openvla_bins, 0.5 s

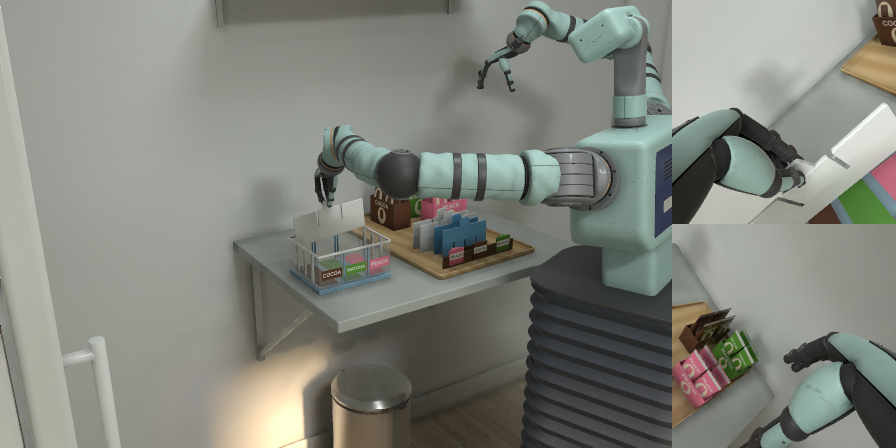R 432 -371 1889, 3 94 33, -71 -21 67, 81, tips 13 -10 103, 18 89 104, 3 90 105. L -21 -55 1712, 6 91 41, 53 32 -79, 0, tips 13 -33 105, 21 -45 106, 5 -46 106. Base. Camera 701, -2 -94 -33

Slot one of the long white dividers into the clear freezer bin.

128 128 128 128 128 128 255 128 128 128 128 128 128 128 128 128 131 131 130 125 127 132 0 127 128 128 128 128 129 128 128 128 128 128 128
